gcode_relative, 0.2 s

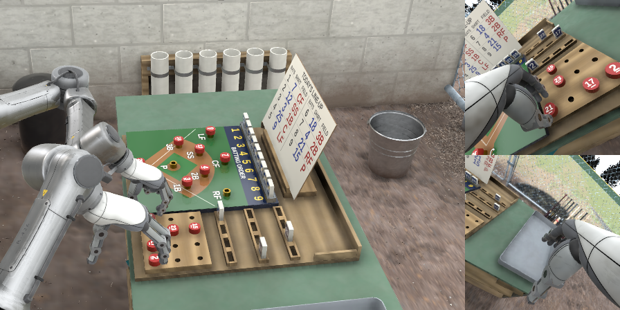R 494 -302 1190, 0 0 -100, 100 0 0, 104, tips 9 -10 133, 25 112 135, 7 113 135, -11 113 131. L 565 143 916, 0 0 -100, -100 0 0, 35, tips 14 -25 134, 26 -77 136, 7 -76 135, -11 -43 71. Base. Camera 474 -1216 2039, 18 80 -57, 98 -18 5

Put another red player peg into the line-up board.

T2 G91 G1 X-0.4 Y0.1 Z-2.9
